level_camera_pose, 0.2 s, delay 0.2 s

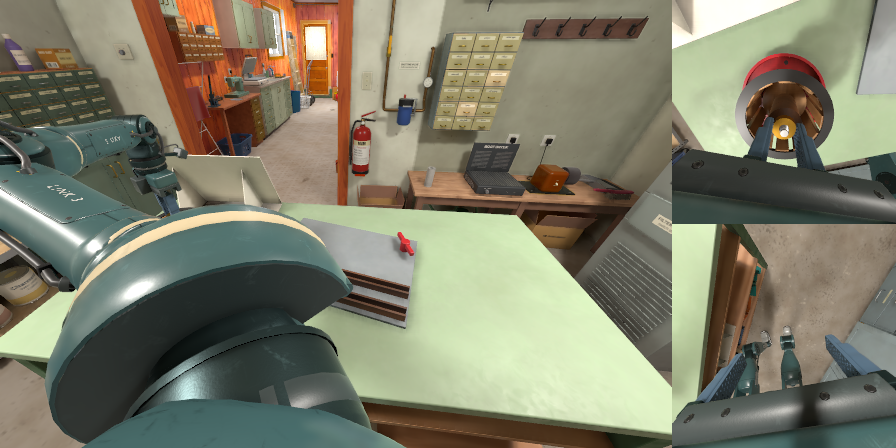R 390 310 -80, 0 100 0, 46 0 -89, 110. L -429 347 538, 0 100 0, 83 0 -56, 30. Base. Head 63 35. Camera 1389, 0 58 81, 100 0 0
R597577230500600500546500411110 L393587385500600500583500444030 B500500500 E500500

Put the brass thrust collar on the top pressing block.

L393589385500600500583500444017
